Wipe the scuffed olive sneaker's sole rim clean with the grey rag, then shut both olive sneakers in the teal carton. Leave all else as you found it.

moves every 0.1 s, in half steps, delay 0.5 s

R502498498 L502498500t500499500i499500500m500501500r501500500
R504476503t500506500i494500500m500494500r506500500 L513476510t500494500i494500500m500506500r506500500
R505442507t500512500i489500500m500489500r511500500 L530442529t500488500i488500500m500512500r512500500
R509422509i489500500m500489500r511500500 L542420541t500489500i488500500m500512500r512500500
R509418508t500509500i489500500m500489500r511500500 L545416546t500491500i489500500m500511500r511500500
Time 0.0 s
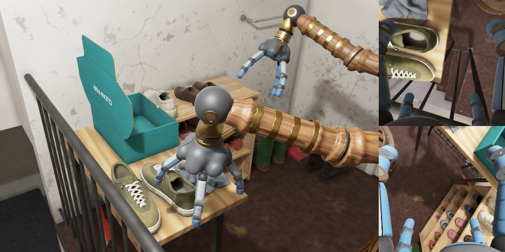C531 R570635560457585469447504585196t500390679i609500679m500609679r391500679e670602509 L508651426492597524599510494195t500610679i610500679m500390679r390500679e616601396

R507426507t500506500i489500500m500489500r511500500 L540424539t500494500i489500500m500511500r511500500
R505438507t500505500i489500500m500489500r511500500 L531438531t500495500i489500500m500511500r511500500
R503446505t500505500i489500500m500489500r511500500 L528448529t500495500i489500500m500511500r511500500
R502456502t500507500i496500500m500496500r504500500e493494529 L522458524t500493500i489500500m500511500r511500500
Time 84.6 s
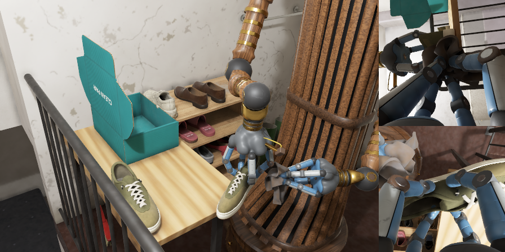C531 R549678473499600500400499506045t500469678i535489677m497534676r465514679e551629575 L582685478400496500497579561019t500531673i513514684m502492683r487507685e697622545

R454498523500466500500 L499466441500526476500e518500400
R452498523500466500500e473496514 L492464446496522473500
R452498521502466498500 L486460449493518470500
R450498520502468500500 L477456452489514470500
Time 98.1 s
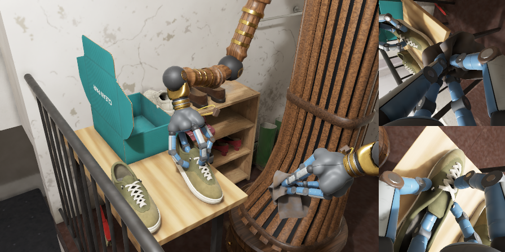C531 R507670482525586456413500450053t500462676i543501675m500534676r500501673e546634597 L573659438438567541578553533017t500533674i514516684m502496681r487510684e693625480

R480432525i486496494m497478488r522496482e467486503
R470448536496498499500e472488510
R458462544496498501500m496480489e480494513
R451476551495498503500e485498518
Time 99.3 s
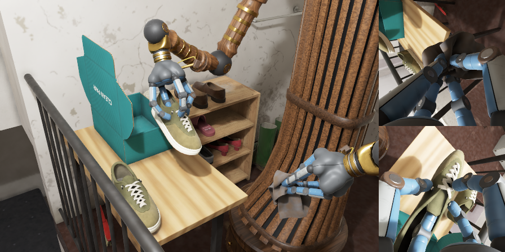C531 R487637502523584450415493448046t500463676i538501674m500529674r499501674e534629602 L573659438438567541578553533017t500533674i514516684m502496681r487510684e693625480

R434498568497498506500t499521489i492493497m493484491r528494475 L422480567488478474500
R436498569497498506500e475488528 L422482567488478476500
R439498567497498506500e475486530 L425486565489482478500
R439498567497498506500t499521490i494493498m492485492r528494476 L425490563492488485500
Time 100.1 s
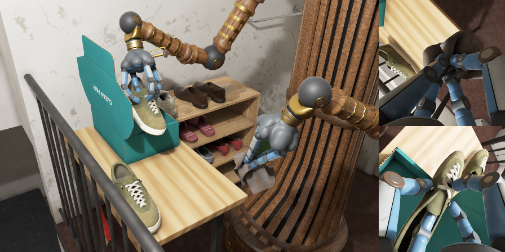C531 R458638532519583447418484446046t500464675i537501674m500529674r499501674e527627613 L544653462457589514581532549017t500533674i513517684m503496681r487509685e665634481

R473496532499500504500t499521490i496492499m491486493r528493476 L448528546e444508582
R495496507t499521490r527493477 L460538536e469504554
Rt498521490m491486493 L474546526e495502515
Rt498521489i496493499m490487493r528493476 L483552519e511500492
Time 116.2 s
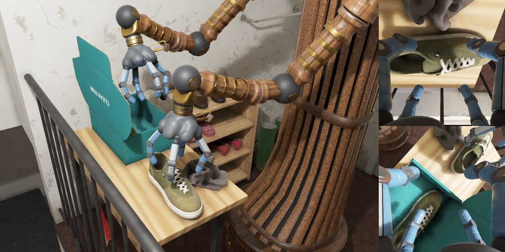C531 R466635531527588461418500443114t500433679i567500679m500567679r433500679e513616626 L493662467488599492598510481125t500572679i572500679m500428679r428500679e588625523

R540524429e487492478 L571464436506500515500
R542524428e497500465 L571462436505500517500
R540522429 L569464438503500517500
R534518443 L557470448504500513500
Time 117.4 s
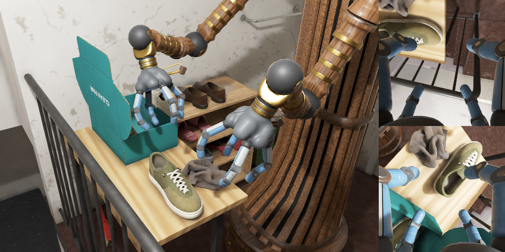C531 R481645501527588462418500443114t500433679i567500679m500567679r433500679e509614616 L528639433458591501589542484125t500572679i572500679m500428679r428500679e600631510

R513506484 L521490483501500506500e522504475
R514506476 L518490487501500506500e517502481
R523514455 L511494494e508500489
R530522438 Le499498494
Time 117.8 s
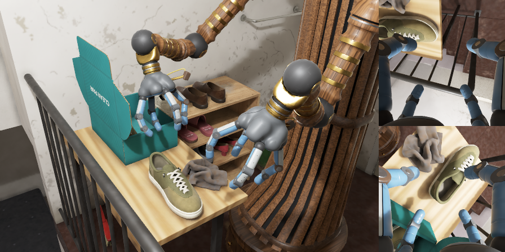C531 R484647495526588462418500443114t500433679i567500679m500567679r433500679e509614612 L533636428454589502587546485125t500572679i572500679m500428679r428500679e611635498

R527532433e505496446
R517538434
R505544434
R495540444
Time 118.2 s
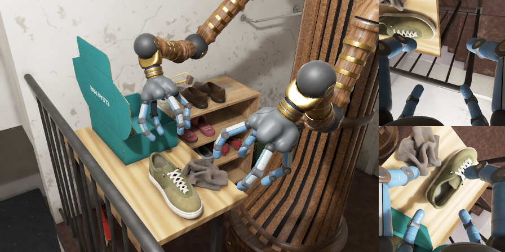C531 R487649490527588462418500443114t500433679i567500679m500567679r433500679e509614607 L537634425451587503586549485125t500572679i572500679m500428679r428500679e615635494

R497522471
R499506494
R499498504
hold
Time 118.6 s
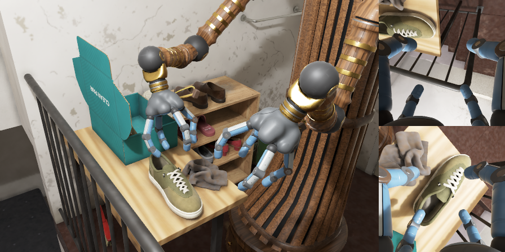C531 R491657475527588462418501443114t500433679i567500679m500567679r433500679e509612596 L537634424450587503586550485125t500572679i572500679m500428679r428500679e615635494

hold
hold
hold
R501498504 L500496502
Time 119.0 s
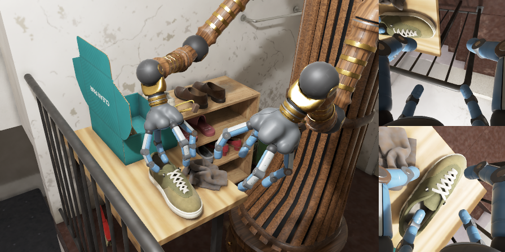C531 R490661469527588462418500443114t500433679i567500679m500567679r433500679e509611593 L537634424450587503586550485125t500572679i572500679m500428679r428500679e615635494

hold
hold
hold
R492524499500502500500t500504500i496500500m500496500r504500500 Lt500496500i496500500m500504500r504500500
R483550495500504500500t500505500i495500500m500495500r505500500 Lt500491500i490500500m500509500r510500500
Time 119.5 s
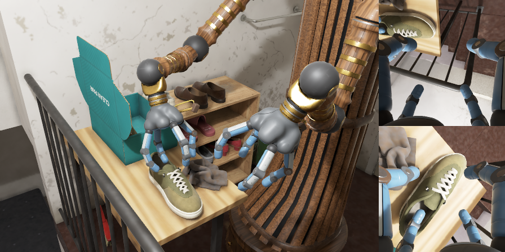C531 R490661469526588461418500443114t500433679i567500679m500567679r433500679e509611593 L536634424450587503586550485125t500572679i572500679m500428679r428500679e615635494

R486554498t500505500r505500500 Lt500488500i488500500m500512500r512500500
R494544501t500505500i495500500m500495500r505500500 Lt500488500i488500500m500512500r512500500
R500540502t500505500i495500500m500495500r505500500 Lt500488500i488500500m500512500r512500500
R502538502t500505500i495500500m500495500r505500500 Lt500488500i488500500m500512500r512500500
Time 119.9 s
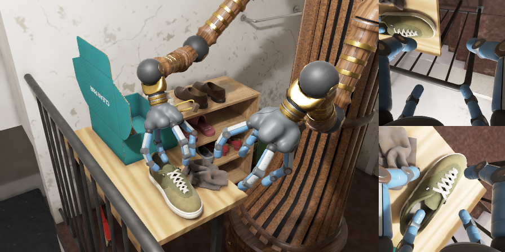C531 R489663469526588461417500444114t500434679i566500679m500567679r433500679e510611593 L536634424450587503586550485124t500572679i572500679m500428679r428500679e615635494

R500524502t500505500i495500500m500495500r505500500 Lt500488500i488500500m500512500r512500500
Rt500505500i495500500m500495500r505500500 Lt500488500i488500500m500513500r512500500
R499498504t500505500i500501500m500495500r505500500 Lt500488500i488500500m500513500r512500500
Rt500505500m500495500r505500500 Lt500487500i488500500m500513500r512500500
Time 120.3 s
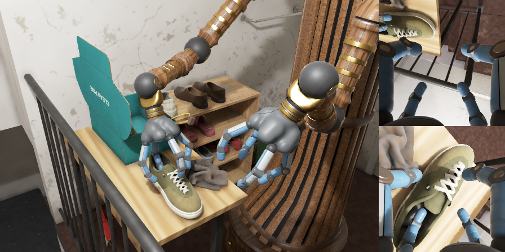C531 R488674468526589462417500444101t500440679i560500679m500561679r440500679e512613591 L536634424450587503586550485096t500557679i558500679m500441679r442500679e615635494

Rt500505500m500495500r505500500 Lt500496500m500508500
Rt500505500m500495500r505500500 Lt500492497i489500496m500511496r511500496
Rt500505500m500495500r505500500 Lt500497500i498500500m500503500r502500500
Rt500500499m500495500r505500500 Lt500497499i496500499m500504499r504500499
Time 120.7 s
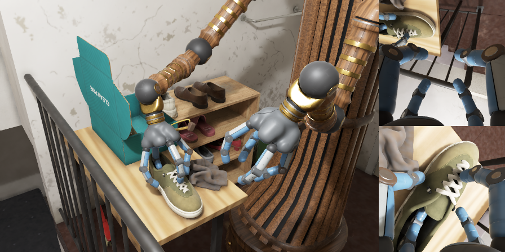C531 R487677468526588461417500445091t500446679i558500679m500556679r445500679e512613591 L536634424450587503586550485070t500544679i546500679m500454679r454500679e615635494

Rt500499500m500495500r505500500 Lt500490496i484500494m500516494r516500494
Rm500495500r505500500 Lt500500501i500500501m500501501r500500501
Rm500495500r505500500 Lt500497499i496500498m500505498r504500498
Rm500495500r505500500 Lt500491497i489500495m500512495r511500495
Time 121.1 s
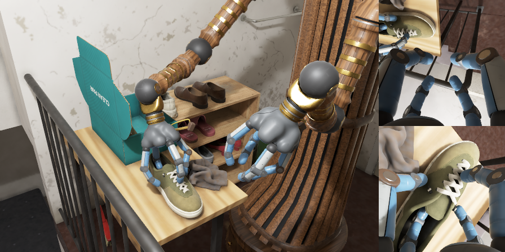C531 R487677468526588461417500445079t500451679i558500679m500549679r451500679e513613591 L536634424450587503586550485045t500532678i533500677m500468677r467500677e615635494

Rm500495500r505500500 Lt500503501i504500502m500495502r496500502
Rm500495500r505500500
Rm500495500r505500500
Rm501500500r505500500
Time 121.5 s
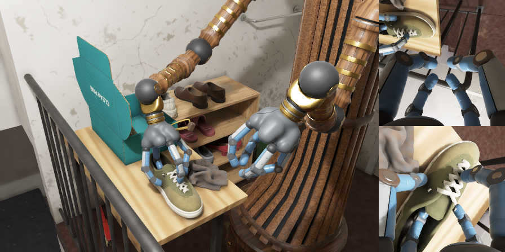C531 R487677468526588461417500445074t500450679i559501679m500544679r457500679e513613591 L536634424450587503586550485037t500529678i528500677m500473677r472500677e615635494

Rm500501500r506500500
Rr506500500
Rr506500500
Rr506500500
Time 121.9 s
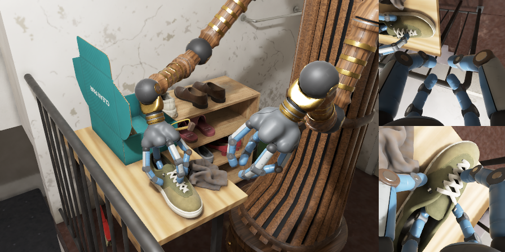C531 R487677468526588461417500445070t500450679i558501679m500540679r462500679e513613591 L536634424450587503586550485040t500531678i529500678m500471678r471500678e615635494

Rr506500500
Rr506500500
Rr506500500
Rr506500500
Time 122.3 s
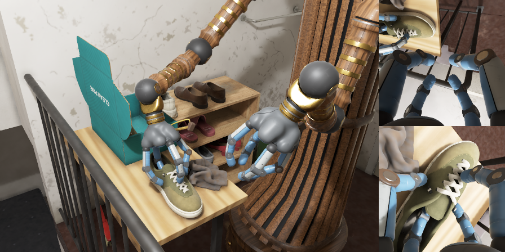C531 R487677468526588461417500445071t500450679i558501679m500540679r469500679e513613591 L536634424450587503586550485044t500532679i532500679m500468679r468500679e615635494

Rr506500500
Rr506500500
Rr507500499
Rr507500499
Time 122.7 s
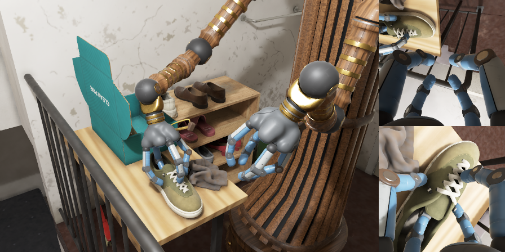C531 R487677468526588461417500445071t500450679i558501679m500540679r476500679e513613591 L536634424450587503586550485044t500532679i532500679m500468679r468500679e615635494

Rr506500499
Rr506500500
Rr505500500
Rr505500500
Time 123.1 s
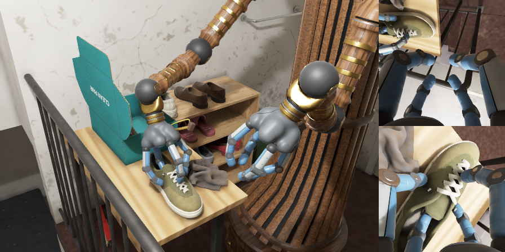C531 R487677468526588461417500445071t500450679i558501679m500540679r482500680e513613591 L536634424450587503586550485044t500532679i532500679m500468679r468500679e615635494

Rt500505499i493499499m500493498r506500497
Rt500516495i478499494m500479491r519500487
Rt500525490i464499488m500466483r529500476
R502500502t500527489i460500485m501463480r529500476
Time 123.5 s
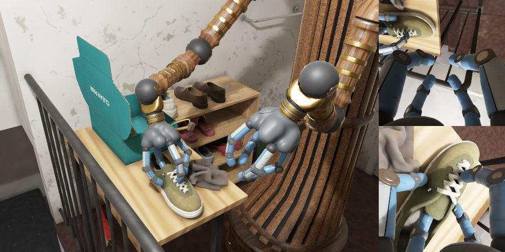C531 R487677468526588461417500445071t500450679i558501679m500540679r488500679e513613591 L536634424450587503586550485044t500532679i532500679m500468679r468500679e615635494

Rt500526489m501465481r526500479
Ri464499487m502466482r524501481
Rm504467482 L501498504
hold
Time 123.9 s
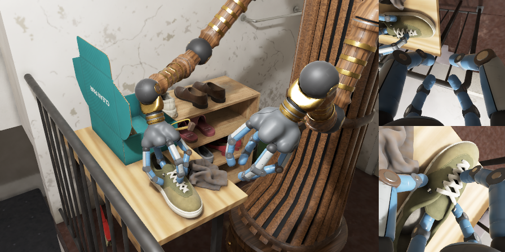C531 R487677468526588461417500445066t500452679i557501678m499538678r496500676e513613591 L536634424450587503586550485044t500532679i532500679m500468679r468500679e615635494

hold
hold
R499482504502498502500e486488500
R501460506500498502500
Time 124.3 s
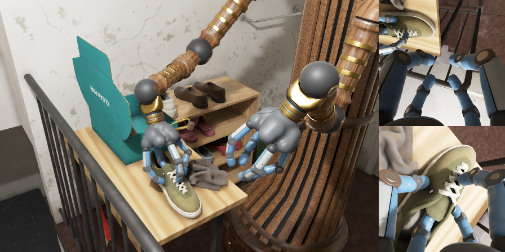C531 R488677468527587459416501445059t500456677i552501677m498534677r498500674e513614591 L537634424450587503586550485044t500532679i532500679m500468679r468500679e615635494

R507440509500500502500t500519492i471499488m505470483r521500484
R516426513498500500500t500519492i476499490r517500487
R520418515
R523418518496498497500
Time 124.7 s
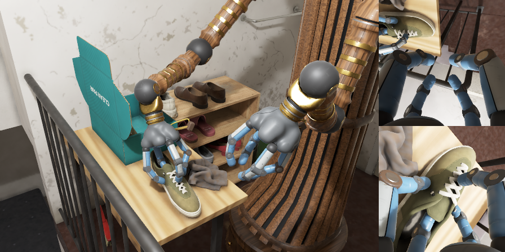C531 R488676468528587459416501445054t500459676i548501677m498532677r500500672e512613592 L537634425450587503586550485044t500532679i532500679m500468679r468500679e615635494

R523418522e489494517
R520420526496500497500e487494518
R513428534496500497500i477501490m503474485r517501487
R505438543499498496500
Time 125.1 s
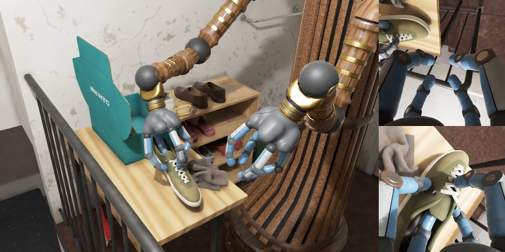C531 R490661470528586457416500445050t500460676i544500676m499530676r502499672e512614596 L536634425450587503586550485044t500532679i532500679m500468679r468500679e615635494

R491452553501498494500
R478464561503498492500r516501488
R468478572503498492500
R459488578503498494500e490494539
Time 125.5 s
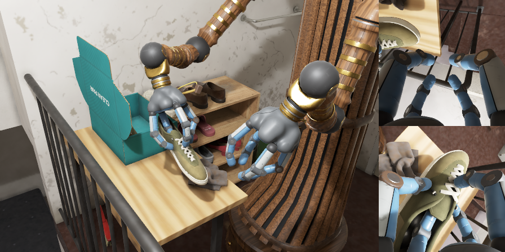C531 R494645475528585455416499445049t500461676i544500676m499529675r502499671e511615601 L537634425450587503586550485044t500532679i532500679m500468679r468500679e615635494

R454496582503498492500e489492541
R452496585505498493500i476501490r515500489e490492539
R452498585505498495500e490492537
R452498583505498495500e485488540 L499498504500504500500
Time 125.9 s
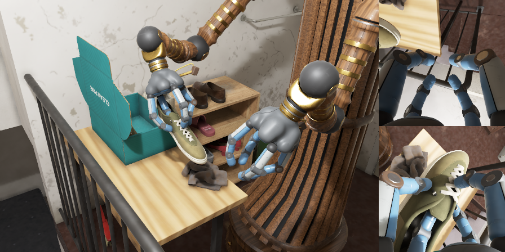C531 R490638488532584456417503445048t500461676i544500676m499529675r503500671e511615607 L537634425450587503586550485044t500532679i532500679m500468679r468500679e615635494

R452498583505498495500e473474552 L481494517497516504500
R452496585505498495500e462460563 L460488532495528507500
R450496585505500493500t499517492r514500490e461454565 L453486541494532509500
R450498585505500493500e461450565 L453484543494534509500
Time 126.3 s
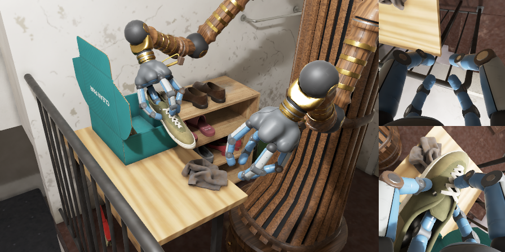C531 R480638506536584459417508444047t500462676i543500676m499528675r503500672e510615617 L536634425450587503586550485044t500532679i532500679m500468679r468500679e615635494

R454498584505498495500e468454558 L453484539494534511500
R454496584505498495500e469450556 L453486539494534511500
R454496582505498495500e472450550 L453486539494536509500
R452496583505500495500e470444550 L454484537494534509500e474488486
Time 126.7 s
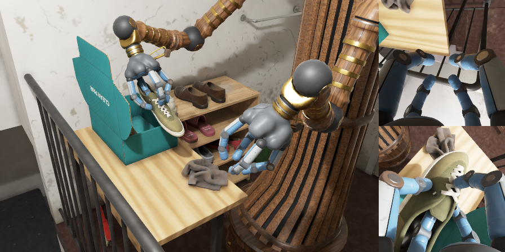C531 R470638525540583461418513444047t500462676i543500676m499528675r503500672e505609630 L529632431448585510579552469044t500532679i532500679m500468679r468500679e612635494

R454498584505500495500e475450541 L453486539496534512500e478488484
R457496578505500495500t499516491r513500490e478454533 L454486537496534512500e476488486
R477496545t499516491i477500489e483468518 L453486539494534509500e470486485
R494496515t499516492m503474485 L454484537494534509500e470484485
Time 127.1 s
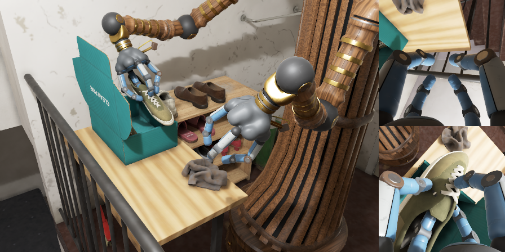C531 R460638543543583464419518444047t500462676i543501676m498528675r503500672e499599644 L518629440446582520564556447044t500532679i532500679m500468679r468500679e607633493

Rt499516493r512500491 L454484537494534511500e468482485
Rt499516493 L454486535496534512500e468482485
Rt499516492m504474484 L453486539496534512500
L453484539494534511500
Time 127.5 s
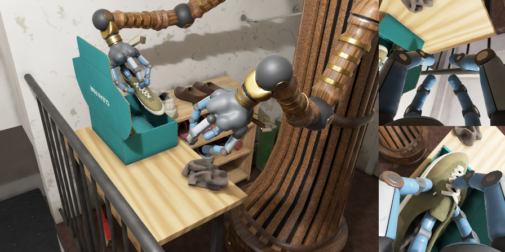C531 R451638559546582466420522444046t500462675i543501675m498528675r503500672e496590653 L507626450447579531544557431044t500532679i532500679m500468679r468500679e602630491

L453484539494534509500
Rt499517492 L451484539494534509500
Rt499516492m505475484 L453484539494534511500
Rt499516492 L454484537494534511500
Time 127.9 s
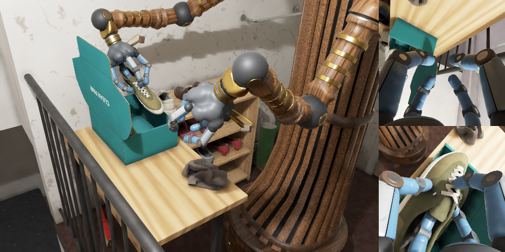C531 R451638559546582466420522444046t500462675i542501675m498528675r503500672e496590653 L498624457450577541523557421044t500532679i532500679m500468679r468500679e598628488

Rt499516492 L454484537494534509500e461468478
Rt499516492m505475485r511499492 L456486533494532509500e467466464
Rt499516492 L457488528494532511500e472464461
Rt499517492 L452492523496530510500e468460462
